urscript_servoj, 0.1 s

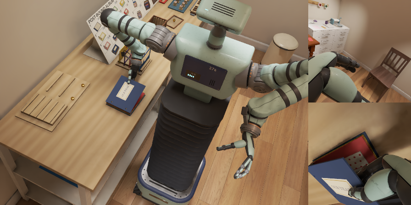R joints -26 85 -93 114 57 82 125, -1 -382 79, 98 19 -8, -10 9 -99, 0, tips 13 32 105, 20 44 106, 5 45 106. L joints -20 145 32 126 -145 48 -7, 496 206 498, 68 -58 -44, -61 -78 9, 81, tips 13 10 103, 18 -89 104, 3 -89 105. Torso joints 341. Base. Camera 1059 99 1322, -62 -18 -76, -41 90 11
servoj([-0.4487, 1.4876, -1.6175, 1.9950, 0.9879, 1.4286, 2.1865]) # right
rq_move(255) # right
set_thumb([0.013, 0.032, 0.105]) # right
set_index([0.020, 0.044, 0.106]) # right
set_middle([0.005, 0.045, 0.106]) # right
servoj([-0.3519, 2.5314, 0.5630, 2.2022, -2.5256, 0.8319, -0.1292]) # left
rq_move(0) # left
set_thumb([0.013, 0.010, 0.103]) # left
set_index([0.018, -0.089, 0.104]) # left
set_middle([0.003, -0.089, 0.105]) # left
set_torso([0.341])
set_base([0.000, 0.000, 0.0000])

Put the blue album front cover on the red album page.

servoj([-0.4449, 1.4941, -1.6244, 1.9985, 0.9930, 1.4118, 2.1997]) # right
set_thumb([0.014, 0.039, 0.103]) # right
set_index([0.019, 0.040, 0.104]) # right
set_middle([0.005, 0.042, 0.104]) # right
set_base([0.000, 0.000, 0.0002])
